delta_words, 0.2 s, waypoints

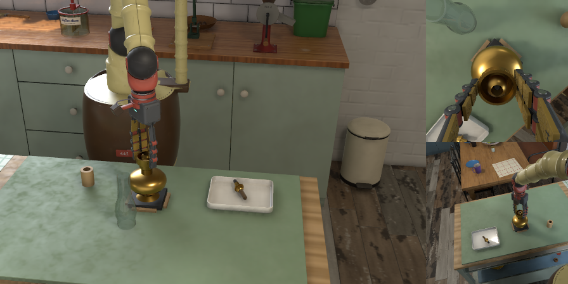R -171 754 1293, 0 100 0, -60 0 80, 56. Camera 914, 1 48 88, 100 -2 0

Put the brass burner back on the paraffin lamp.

R down 1 away 1 ccw 16 close 9
